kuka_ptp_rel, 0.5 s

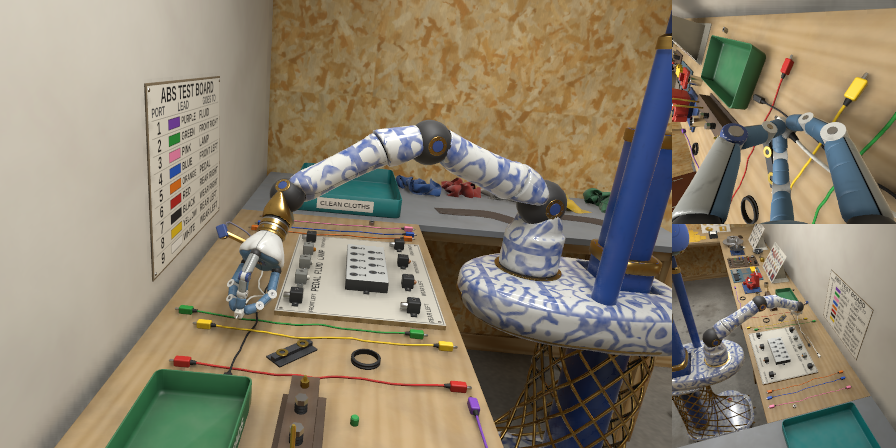R joints -16 61 0 58 57 48 81, 701 350 74, 21 71 -67, -8 -67 -74, 6, tips 0 -6 143, 12 5 146, -13 2 146. Torso joints 521. Base. Camera 524 1164 516, 2 -95 -31, -100 -5 8

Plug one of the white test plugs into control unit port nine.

PTP_REL {A1 11.38, A2 -19.77, A3 4.93, A4 30.81, A5 0.41, A6 -5.04, A7 -51.44}
GRIP(16.1)
